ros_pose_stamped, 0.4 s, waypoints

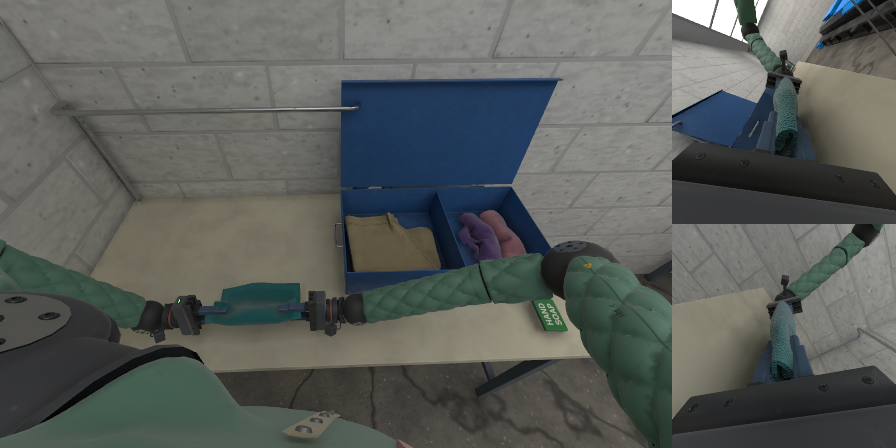R 396 286 96, -38 92 -1, 29 13 95, 19. L 335 439 95, 38 -92 -1, -30 -12 -95, 18. Base. Head 20 49. Camera 134 35 860, 61 22 -76, 34 -94 0
right_pose: {position: {x: 0.3964, y: 0.2863, z: 0.0958}, orientation: {x: 0.023, y: -0.709, z: -0.659, w: 0.248}}
right_gripper: {position: 0.0186}
left_pose: {position: {x: 0.3346, y: 0.4393, z: 0.0954}, orientation: {x: -0.251, y: 0.663, z: -0.705, w: 0.023}}
left_gripper: {position: 0.0178}
base: {forward: 0.0000, left: 0.0000, turn_left: 0.000}
head: {pan: 0.351, tilt: 0.851}

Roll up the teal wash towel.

right_pose: {position: {x: 0.4006, y: 0.2861, z: 0.1030}, orientation: {x: 0.136, y: -0.693, z: -0.694, w: 0.137}}
right_gripper: {position: 0.0124}
left_pose: {position: {x: 0.3372, y: 0.4415, z: 0.1033}, orientation: {x: -0.137, y: 0.694, z: -0.693, w: 0.137}}
left_gripper: {position: 0.0118}
